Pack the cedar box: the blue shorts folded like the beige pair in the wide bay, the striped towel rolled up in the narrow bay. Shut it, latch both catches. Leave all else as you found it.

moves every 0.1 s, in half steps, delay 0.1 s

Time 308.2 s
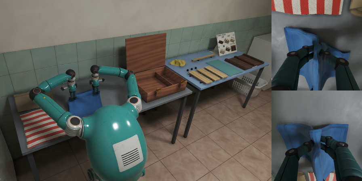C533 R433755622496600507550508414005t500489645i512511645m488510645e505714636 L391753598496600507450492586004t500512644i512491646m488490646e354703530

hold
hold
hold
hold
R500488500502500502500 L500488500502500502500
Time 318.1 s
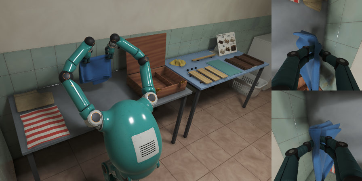C533 R458682652471585545546553429005t500488645i512510645m488509645e535678638 L418681626471584545455446571004t500512644i512491646m488491645e405675548

B499466499
B499464499
B500463499
B500463499
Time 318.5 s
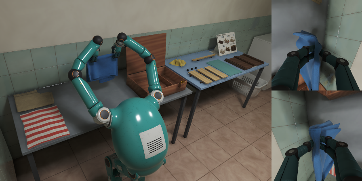C533 R472682661471585545546553429005t500488645i512510645m488509645e549678646 L431681635471584545455446571004t500512644i512491646m488491645e419675556

B500462499
B500461499
B500461499
B500461499
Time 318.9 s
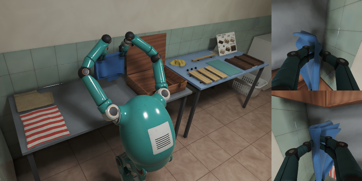C533 R486682670471585545545553429005t500488645i512510645m488509645e564678655 L445681644471584545455446572004t500512644i512491646m488491645e433675566

B500460499
B500460499
B500460499
B500460499
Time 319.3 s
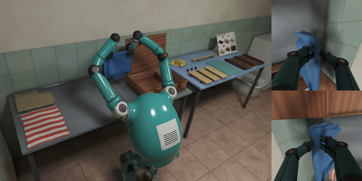C533 R502682680471585545545553428005t500488645i512510645m488509645e579678665 L461681654472584545455446572004t500512644i512491646m488491645e448675576

B500460499
B500461499
B500461499
B500461499
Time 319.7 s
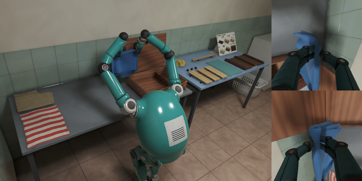C533 R517682690472585545545553428005t500488645i512510645m488509645e594678674 L476681664472584545456446572004t500512644i512491646m488491645e463675586

B500461499
B500463499
B500464499
B499464500
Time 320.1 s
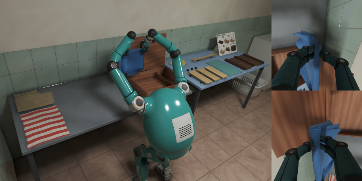C533 R532682699472585545545553428005t500488645i512510645m488509645e608678683 L490681674472584546456446572004t500512644i512491646m488491645e477675595

B499465500
B500466499
B500467499
B500468499
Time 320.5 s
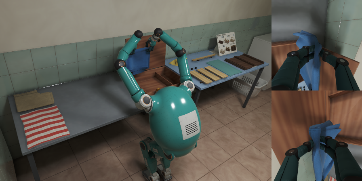C533 R545682707472585545544553428005t500488645i512510645m488509645e621678691 L504681682472584546456446572004t500512644i512491646m488491645e490675603

B500469499
B500471499
B500473500
B500474500
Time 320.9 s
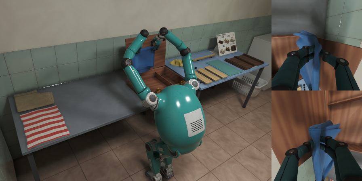C533 R557682715472585545544553428005t500488645i512510645m488509645e633678698 L515681689472584546456446572004t500512644i512491646m488491645e501675611

B500476499
B500478499
B500479499
B500480500
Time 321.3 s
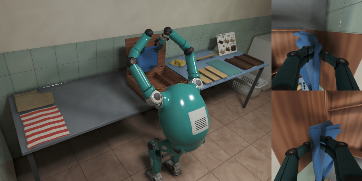C533 R565682720472585545544553428005t500488645i512510645m488509645e641678703 L524681695472584546456446572004t500512644i512491646m488491645e509675616

B500482500
B500485500
B500487499
B500489499
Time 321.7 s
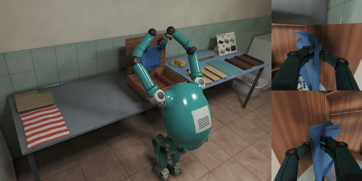C533 R572682724472585545544553428005t500488645i512510645m488509645e647678707 L531681699472584546456446572004t500512644i512491646m488491645e515675620

B500490500
B500492500
B500494500
hold
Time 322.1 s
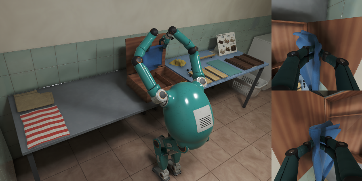C533 R576682727472585545544553428005t500488645i512510645m488509645e651678709 L534681701472584546456446572004t500512644i512491646m488491645e518675622

hold
hold
hold
hold
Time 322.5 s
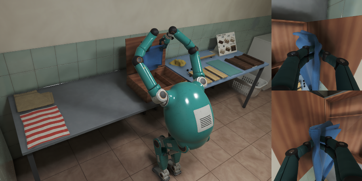C533 R575682727472585545544553428005t500488645i512510645m488509645e651678709 L534681701472584546456446572004t500512644i512491646m488491645e518675622

hold
hold
hold
hold
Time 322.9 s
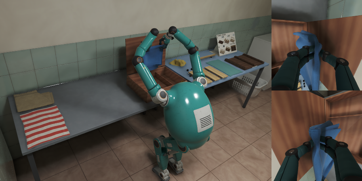C533 R576682727472585545544553428005t500488645i512510645m488509645e651678709 L534681701472584546456446572004t500512644i512491646m488491645e518675622

hold
hold
hold
hold
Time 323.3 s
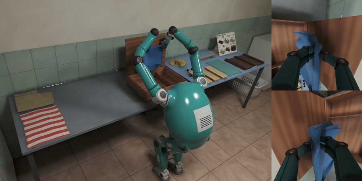C533 R576682727472585545544553428005t500488645i512510645m488509645e651678709 L534681701472584546456446572004t500512644i512491646m488491645e518675622

hold
hold
hold
hold
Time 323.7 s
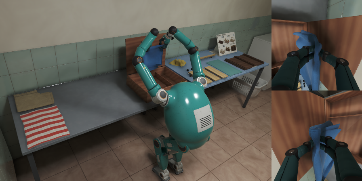C533 R576682727472585545544553428005t500488645i512510645m488509645e651678709 L534681701472584546456446572004t500512644i512491646m488491645e518675622

hold
hold
R498502500 L498504500
R494508502 L494508502
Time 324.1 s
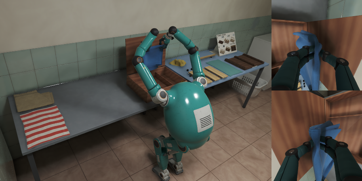C533 R576682727472585545544553428005t500488645i512510645m488509645e650678709 L534681701472584546456446572004t500512644i512491646m488491645e518675622

R490512505498500498500 L490512503498498498500
R486514507498498498500 L488516503
R484520507498498498500 L484520505496498498500
R483524509496498498500 L484524505496498498500
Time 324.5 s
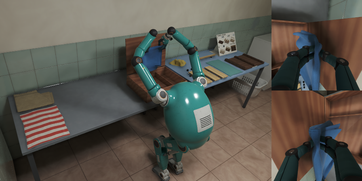C533 R573686728473586544546552427005t500488645i512510645m488509645e648680710 L531685702473586544455448573004t500512644i512491646m488491645e517677623

R483526509496498498500 L484528507496498496500
R484528507496498496500 L484528505496498496500
R486528507496500496500 L488528505496498496500
R488528507496500498500 L490530505494498496500
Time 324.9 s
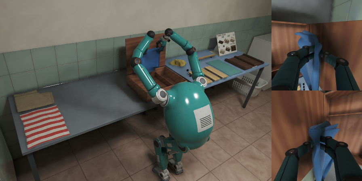C533 R569692730475588540548548426005t500488645i512510645m488509645e646682712 L528691703474588540452452574004t500512644i512491646m488491645e514680623

R490530507496500498500 L490530503494500496500
R490530505494500496500 L490532503494500496500
R490530503492500495500 L490532505494500496500
R492532505494500494500 L492532505494500496500
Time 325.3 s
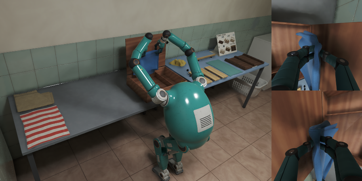C533 R567699731477590536549543424005t500488645i512510645m488509645e644686713 L526698704477590536451457576004t500512644i512491646m488491645e512683625

R494534504494500496500 L494534504494500494500
R494534504494500496500e498510506 L494532502494500494500
R494534504494500496500 L494532502492500497500
R494532502494500496500 L494532502492500497500
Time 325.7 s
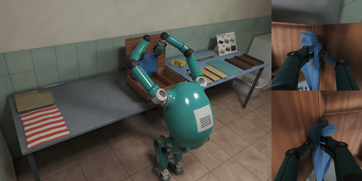C533 R566707731480593532550537422005t500488645i512511645m488509645e643688715 L525706705480593531450463578004t500512644i512491646m488491645e510686626

R496532502492498495500 L496534502494500496500
R498532502492498495500 L498534502494500494500
R500532502494500496500 L500532500494500494500
R500532500496502498500 L500530498494500496500
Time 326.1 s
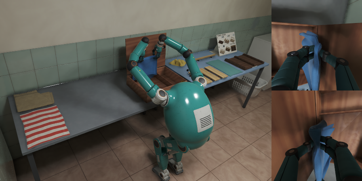C533 R565715732483595526552531420005t500488645i512511645m488510645e641692717 L524713706483595526448469580004t500512644i512491646m488491645e508689627

R502530496496500496500 L502530494496500498500
R506530494494500496500 L503530492496500496500
R507530491494500496500 L505530490494500496500
R507530489496500496500 L507530489494500496500e494504494
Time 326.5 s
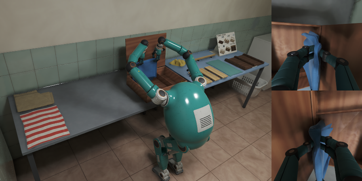C533 R566721730486596522552527419005t500488645i512511645m488510645e642696719 L525720704486596522448473581004t500512644i512491646m488491645e506692627

R507530487496500496500 L509530487496500496500
R509528485496500498500e511506507 L509526485496500496500
R509524487496500498500 L507524485
R507520489496500498500 L507518487496500498500
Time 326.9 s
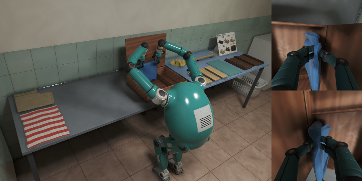C533 R568728727487597520553523418005t500488645i512511645m488510645e644698721 L527726701488597519447477582004t500511644i512491646m488490645e504693625

R505514492 L505514492
R504510494498500498500 L504510494
hold
hold
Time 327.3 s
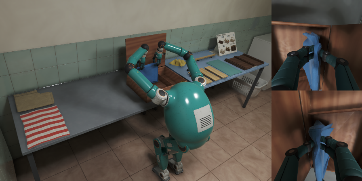C533 R569730726489598518553521418005t500488645i512511645m488510645e645699721 L528729700488598518447478582004t500511644i512491646m488490645e503694625

L500500500
hold
hold
hold
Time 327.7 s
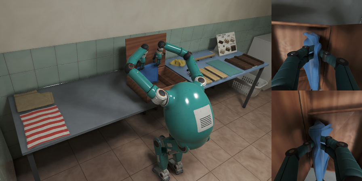C533 R569730726489598518553521418005t500488645i512511645m488510645e645699721 L528729700488598518447478582004t500511644i512491646m488490645e503694625

hold
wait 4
R502494500 L500492500
R502486500502500502500 L500484500502500500500
R500476502504500504500 L500476502504500502500
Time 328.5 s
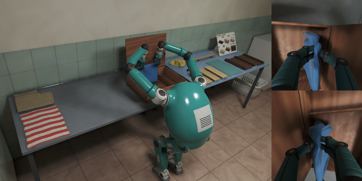C533 R569729726489598518553521418005t500488645i512511645m488510645e645698721 L528728700488598518447478582004t500511644i512491646m488490645e504693625

R500468502504500504500 L498470504504500504500
R498466504506500504500 L498468506504500504500
R498468506506500504500 L497468508506500504500
R497472508506500504500 L495472508506500504500
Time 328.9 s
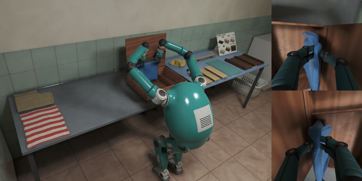C533 R568723727486597522552526419005t500488645i512511645m488510645e645695720 L528721701486597522448474581004t500511644i512491646m488490645e505691625

R495472510506500504500 L495474508506500504500
R495474510506500504500 L495476510506500504500
R495476510506500504500 L493476513506500504500
R495480510506500504500 L491480513506500504500
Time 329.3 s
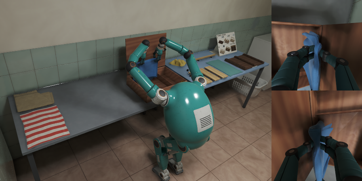C533 R567717729483595526552531420005t500488645i512511645m488510645e644693718 L526716703483595526449469580004t500512644i512491646m488490645e507689625

R493482515506500504500 L491482513506500504500
R489482521508500505500 L487484519506500504500
R486484523508500505500e495490492 L484484525506500506500
R484486527506500506500e493490492 L484486527506500506500
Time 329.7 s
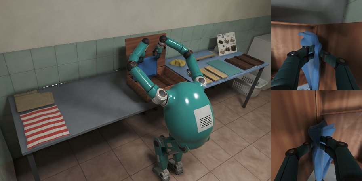C533 R565713733480593531551537422005t500488645i512511645m488510645e643692717 L524712707481593530450464578004t500512644i512491646m488491645e509689627

R484488525506500504500 L484488525508498505500
R487490521508500503500 L485492521508500503500
R491496517508500503500 L489498515506500504500
R495508510502500502500 L495510508502500502500
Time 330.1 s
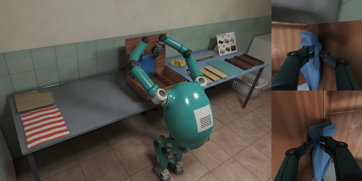C533 R561711738477591535550542424005t500488645i512511645m488510645e641691716 L520710712478591535451458576004t500512644i512491646m488491645e510689628

R496522506498500500500 L498522504498500498500
R498528502496500498500 L498528502496500496500
R502530498494500496500 L500530498494500496500
R504528494494500496500 L504528494494500496500
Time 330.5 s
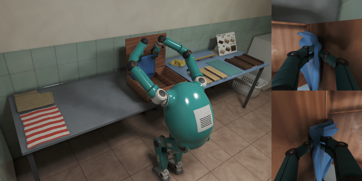C533 R561716739478592534550540423005t500488645i512511645m488510645e641694718 L520715713479592533450461577004t500512644i512491646m488491645e508691629

R505524492496502496500 L505524490496500496500
R509524487496500496500 L509524485496500496500
R511524483494500496500 L511524481494500496500
R511522481494500496500 L511522481494500496500
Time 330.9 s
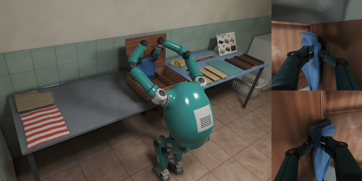C533 R562722737481593530551536422005t500488645i512511645m488510645e642696720 L521721711481594530449465579004t500512644i512491646m488491645e506693628

R511520481494500496500 L511520481494500496500
R513520481494500496500 L511518481494500496500
R513518483494500496500 L513518481494500496500
R513516483494500496500 L513516481494500496500e495498492
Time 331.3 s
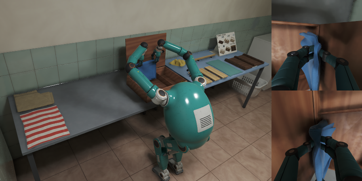C533 R565726733483595526552531420005t500488645i512511645m488510645e644698721 L524725707484595525448470580004t500512644i512491646m488490645e505694627

R513516481494500496500 L513514479494500496500
R515514479494500496500 L515512479494500496500
R515514479496500496500e512498501 L515514479494500496500
R515512479496500496500 L515512479496500496500
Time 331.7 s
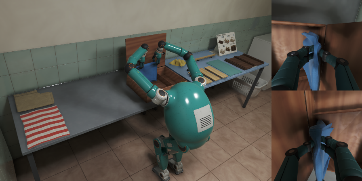C533 R568730728486597521552526419005t500488645i512511645m488510645e646699722 L527729702486597521448475581004t500511644i512491646m488490645e504694625

R517512479494500496500 L514512477496500496500
R517514479494500496500 L517514479494500496500
R515514481496500496500 L515514479494500496500
R515514481496500496500 L515514479496500496500
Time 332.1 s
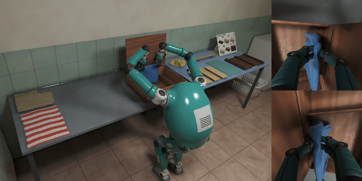C533 R572733724488598518553521418005t500488645i512511645m488510645e648700723 L531732698489598517447479582004t500511644i512491646m488490645e502695624

R517514479496500498500 L515514481496500496500
R517514481496500498500 L517514481
R517514483496500498500 L519514481496500498500
R519514483496500498500 L519514483496500496500
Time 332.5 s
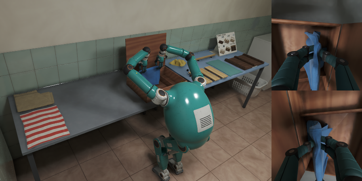C533 R575736719490598515553518417005t500489645i512511645m488510645e651701724 L534735693490598515447482583004t500511644i512491646m488490646e501696623

R519514483496500498500 L519512483496500496500
R519512485496500496500 L519512483
R519512485 L517512485498500498500
R515510487498500498500 L513510489
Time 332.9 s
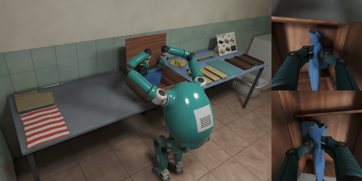C533 R579739716492599512554515417005t500489645i512511645m488510645e654703725 L539738689492599513447485583004t500511644i512491646m488490646e500697622

R510506493 L509506491498500498500
R504502498
hold
L500500500
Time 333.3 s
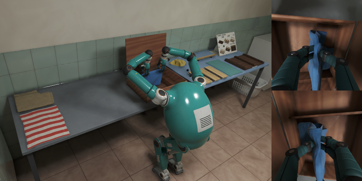C533 R581740714492599512554514417005t500489645i512511645m488510645e655703725 L540739688493599512446486583004t500511644i512491646m488490646e500697622

hold
Li500519490
L500500500498500500500
hold
hold
